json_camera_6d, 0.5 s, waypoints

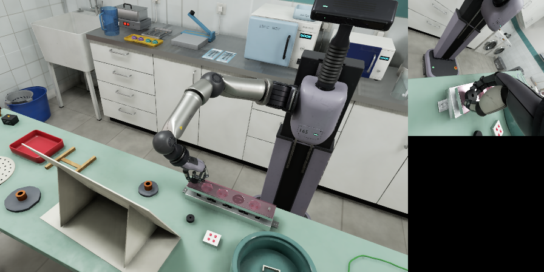R -32 147 939, -6 79 61, 99 -4 16, 19, tips 14 24 104, 20 56 105, 5 55 104, -8 35 48. Base. Camera 765, 5 -79 -61
{"arm": {"position": [-0.032, 0.147, 0.939], "rotation": [-0.151, -0.607, 0.780, 0.987, -0.042, 0.158], "gripper": 0.019, "thumb": [0.014, 0.024, 0.104], "index": [0.020, 0.056, 0.105], "middle": [0.005, 0.055, 0.104], "ring": [-0.008, 0.035, 0.048]}, "base": [0.000, 0.000, 0.000]}

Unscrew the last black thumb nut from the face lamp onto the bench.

{"arm": {"position": [-0.030, 0.147, 0.940], "rotation": [-0.990, -0.119, 0.070, 0.128, -0.601, 0.789], "gripper": 0.004, "thumb": [0.012, 0.040, 0.099], "index": [0.019, 0.046, 0.102], "middle": [0.005, 0.049, 0.103], "ring": [-0.008, 0.035, 0.048]}, "base": [0.000, 0.000, 0.000]}
